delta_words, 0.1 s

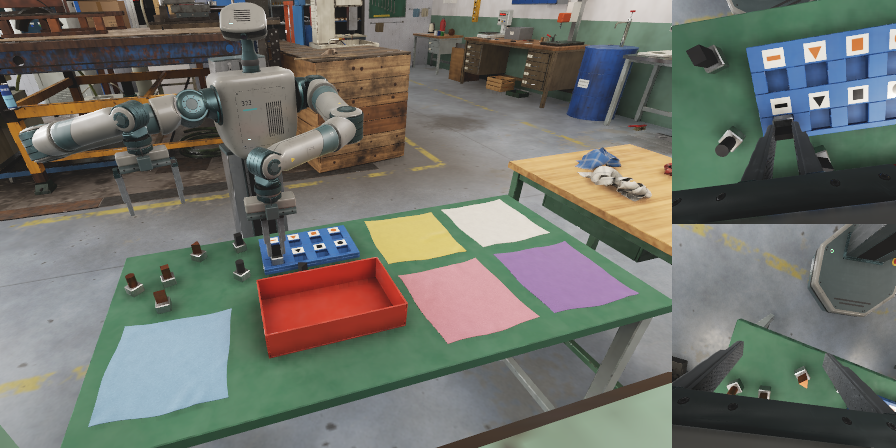R -540 495 974, 0 100 0, 87 0 49, 128. L -185 592 865, 0 100 0, 96 0 27, 25. Base. Camera 653, -1 51 86, 100 3 0

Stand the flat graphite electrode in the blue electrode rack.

R right 0 tipaway 0 L down 7 tipaway 0 close 25
